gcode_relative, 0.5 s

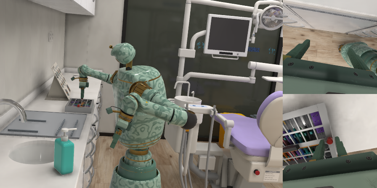R 280 -609 63, 0 0 -100, -26 -97 0, 30. L 304 445 82, 32 -12 -94, -34 -94 0, 110. Base. Camera 703 1800 600, -35 -92 -19, -94 34 9

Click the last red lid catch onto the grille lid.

T1 G91 G1 X-25.0 Y6.6 Z66.3 A0.1 B0.1 C-0.1 S65.0
M100 (base) -0.2 0.0 0.0
